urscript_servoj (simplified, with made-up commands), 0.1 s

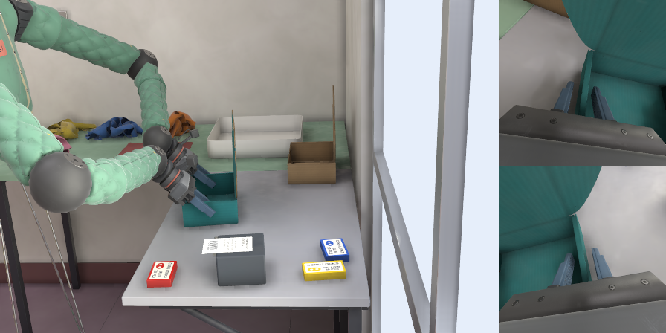R joints 56 39 -96 117 7 -75 91, 677 -63 48, 71 4 -71, 6 -100 0, 34. L joints 55 47 -97 120 3 -75 97, 663 161 47, 73 4 -68, 7 -100 1, 34. Torso joints 802. Base. Camera 861 -1735 736, -4 95 -32, 100 2 -5
right: servoj([0.9791, 0.6742, -1.6837, 2.0387, 0.1135, -1.3106, 1.5902])
right: rq_move(175)
left: servoj([0.9517, 0.8276, -1.6863, 2.1022, 0.0443, -1.3134, 1.6866])
left: rq_move(175)
set_torso([0.802])
set_base([0.000, 0.000, 0.0000])

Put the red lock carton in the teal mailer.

right: servoj([0.9931, 0.6814, -1.6899, 2.0494, 0.1354, -1.3002, 1.5589])
left: servoj([0.9512, 0.8292, -1.6857, 2.1070, 0.0443, -1.3168, 1.6861])
set_base([0.000, 0.000, -0.0002])
